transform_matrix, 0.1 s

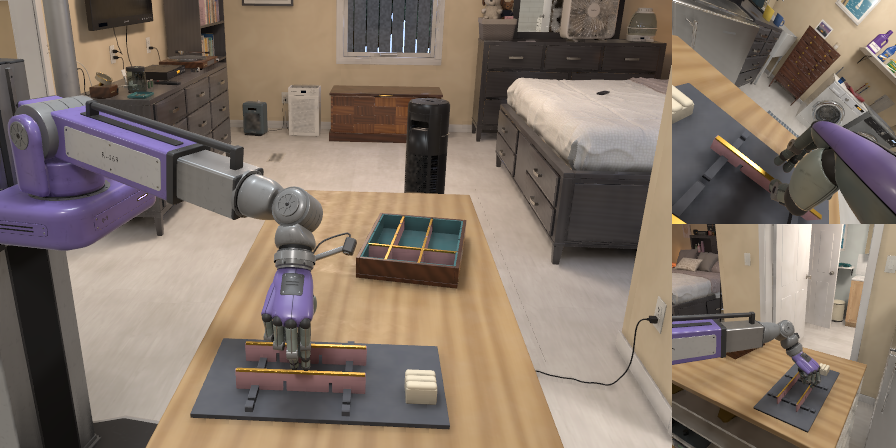R 641 -289 72, 0 0 -100, 17 -98 0, 17, tips 15 32 122, 24 64 123, 7 64 123, -8 31 78, -19 32 70. Base. Camera 894 -1112 618, -22 91 -35, 97 24 0
matrix: 0.985 0.174 0.002 0.641 0.174 -0.985 0.001 -0.289 0.002 0.000 -1.000 0.072; gripper: 0.017; thumb: 0.015 0.032 0.122; index: 0.024 0.064 0.123; middle: 0.007 0.064 0.123; ring: -0.008 0.031 0.078; little: -0.019 0.032 0.070
base: 0.000 0.000 0.000

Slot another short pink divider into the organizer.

matrix: 0.985 0.173 0.002 0.641 0.173 -0.985 0.001 -0.289 0.002 0.000 -1.000 0.064; gripper: 0.018; middle: 0.007 0.063 0.123; little: -0.018 0.032 0.070
